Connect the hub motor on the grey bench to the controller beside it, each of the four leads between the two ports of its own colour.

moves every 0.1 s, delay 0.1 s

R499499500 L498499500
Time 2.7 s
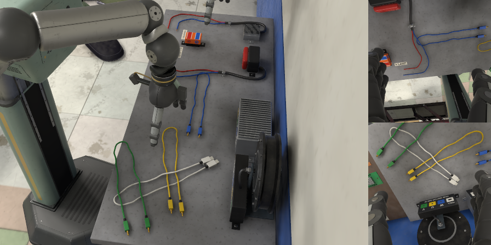C548 R488699428500600500536500593126t500425645i523574647m500574647r477574647e419612399 L526682539501600500464500407126t500576645i523426647m500426647r477426647e468604588

Ri500503499r500503499
Ri500511495r500511495
R498500500i500517491r500517491
Ri500521487r500521487
Ri500517489r500517489
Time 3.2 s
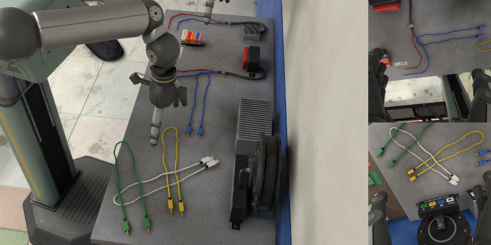C548 R488699428500600500536500593126t500425645i523586641m500574647r477586641e419612399 L526682539500600500464500407126t500576645i523426647m500426647r477426647e468604588

Ri500511492r500511492
Ri500508494r500508494
hold
hold
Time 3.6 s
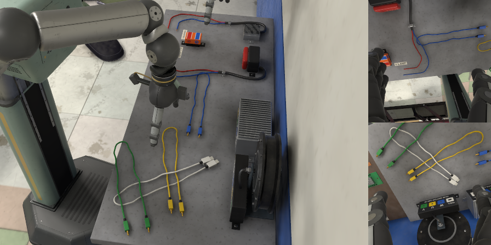C548 R488699428500600500536500593126t500424645i523601630m500574647r477601630e419612399 L526682539500600500464500407126t500576645i523426647m500426647r477426647e468604588

B501505500
B505516500
B509531501
L503502505 B513544501
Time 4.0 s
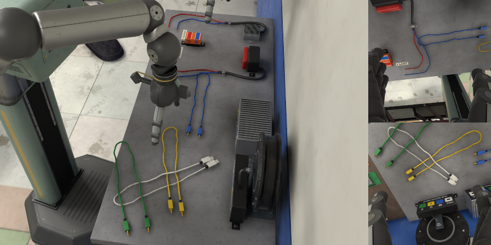C548 R491699432501600501536499593126t500424645i523603629m500574647r477603629e423612404 L529681543501600501464501407126t500576645i523426647m500426647r477426647e472604593

B515552502
B515551502
B513546502
B510534501
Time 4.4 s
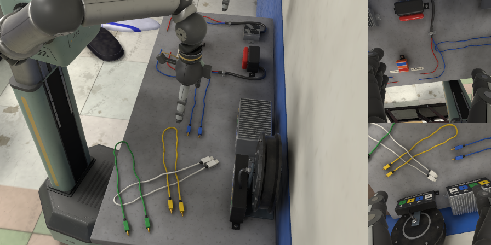C548 R506699451500600499535501594126t500424645i523603629m500574647r477603629e435612419 L543683563500600500465500406126t500576645i523426647m500426647r477426647e482604608

B506520500
hold
hold
hold
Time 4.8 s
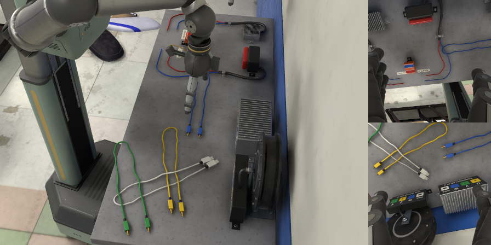C548 R509699456500600500535500594126t500424645i523603629m500574647r477603629e440612426 L547682568500600500465500406126t500576645i523426647m500426647r477426647e488604616

hold
hold
hold
hold
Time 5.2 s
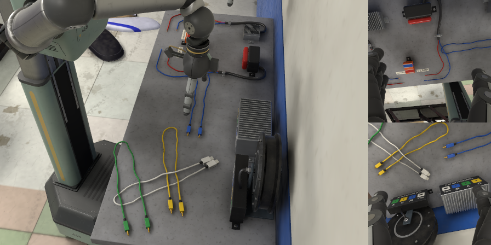C548 R510699456500600500535500594126t500424645i523603629m500574647r477603629e441612427 L547682568500600500465500406126t500576645i523426647m500426647r477426647e488604616

hold
hold
R498502498t500503500m500497500 L498499499
R500504499500499500500t500507500m500494500
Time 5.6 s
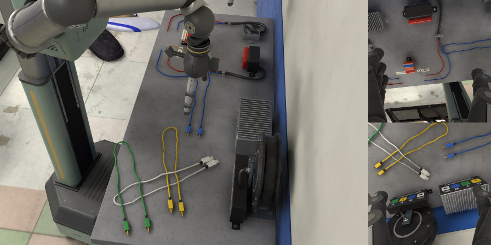C548 R509699456500600500535500594126t500425645i523603629m500574647r477603629e441612427 L547682567500600500465500406126t500576645i523426647m500426647r477426647e488604616

R500505499500498500500t500509500m500491500
R500506499500498500500t500510500m500490500
R499509497500497499500t500510500m500489500
R500513496500495499500t500508500m500489500
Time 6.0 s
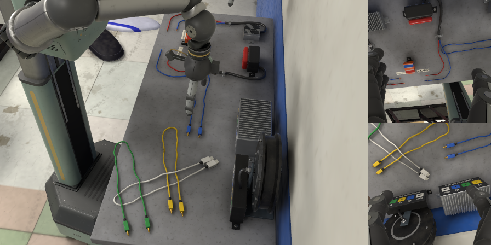C548 R510702456500600500533500595110t500435645i523603629m500562647r477603629e441613426 L547682568500600500465500406126t500576645i523426647m500426647r477426647e488604616

R500515495500494499500t500506499m500489499
R501516496500494499500t500506499m500489499
R501518495500492499500t500506500m500489500
R501521494500490499500t500507500m500489500
